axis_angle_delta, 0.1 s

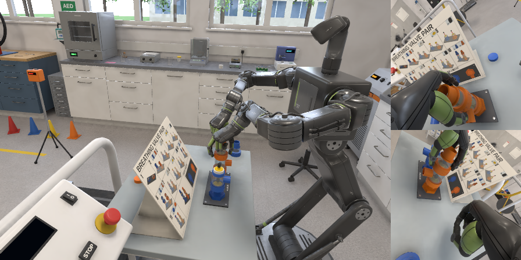R 424 -139 109, 1 0 -100, 77 64 0, 0, tips 17 42 103, 19 52 105, 7 45 64, -10 43 57, -22 41 52. L 451 51 144, 0 0 -100, -100 -9 0, 64, tips 15 -7 124, 24 -87 125, 6 -86 125, -10 -40 66, -21 -39 60. Base. Camera 648 983 692, -8 -90 -43, -100 8 3

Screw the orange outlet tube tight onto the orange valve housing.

right position: 0.0 0.0 0.0; rotation: 0.96 -0.27 0.03 0.1; gripper: 0.0; thumb: 0.2 0.9 -0.6; index: 0.3 -0.9 -0.6; middle: 0.0 0.1 -0.3; ring: 0.0 0.1 -0.2; little: 0.0 0.1 -0.2
left position: -0.1 0.0 0.0; rotation: 0.03 0.00 1.00 27.5; gripper: 5.6; thumb: 0.0 -0.8 0.0; index: -0.1 0.4 0.0; middle: 0.0 0.4 -0.1; ring: 0.0 0.0 -0.1; little: 0.0 0.0 -0.1
base: 0.0 0.0 0.0
